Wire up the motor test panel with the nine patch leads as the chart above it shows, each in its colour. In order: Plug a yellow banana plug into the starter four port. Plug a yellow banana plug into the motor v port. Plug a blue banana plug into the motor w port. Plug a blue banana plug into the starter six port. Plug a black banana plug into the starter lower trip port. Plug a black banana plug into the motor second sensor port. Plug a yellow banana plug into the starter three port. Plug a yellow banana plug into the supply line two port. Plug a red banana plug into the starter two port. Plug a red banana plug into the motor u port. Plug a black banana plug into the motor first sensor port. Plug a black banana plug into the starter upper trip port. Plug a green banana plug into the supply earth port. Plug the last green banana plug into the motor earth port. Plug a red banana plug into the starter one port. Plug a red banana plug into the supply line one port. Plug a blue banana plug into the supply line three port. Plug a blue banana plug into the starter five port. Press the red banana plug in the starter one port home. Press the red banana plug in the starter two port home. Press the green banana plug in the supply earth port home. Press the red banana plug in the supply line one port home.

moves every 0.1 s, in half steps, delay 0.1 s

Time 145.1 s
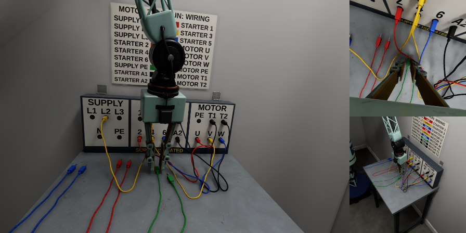C514 R489573382496599513596500528021e448384340

hold
R500500500
hold
hold
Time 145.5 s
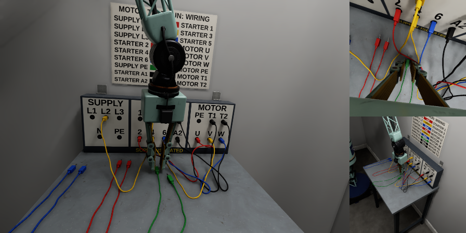C514 R489573383497599513596500528021e448384340

hold
R500512500501502502500
R499524498501504502500
R499526498500504500500
R500516500
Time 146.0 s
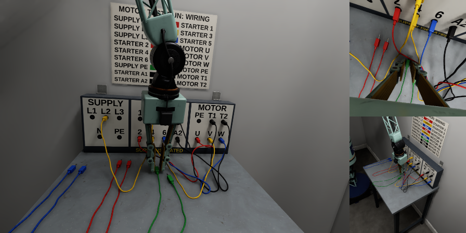C514 R489576383496599513596500527021e450387341

hold
hold
hold
R500502500500500500490
R500502500500500500490
